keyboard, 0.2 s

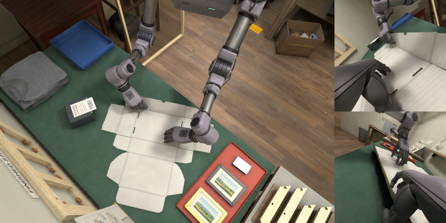R -119 1031 534, 15 99 3, 63 -7 -77, 34, tips 15 13 111, 24 80 112, 5 44 74, -11 40 66, -27 37 60. L 86 1028 348, -9 100 2, 95 9 -30, 96, tips 17 12 123, 26 -106 124, 5 -106 125, -16 -106 122, -40 -102 103. Base. Camera 1047, 3 90 43, 100 -3 0

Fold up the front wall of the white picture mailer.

R> d10 w12 e2 x2 L> a1 x9 thumb -1 -1 1
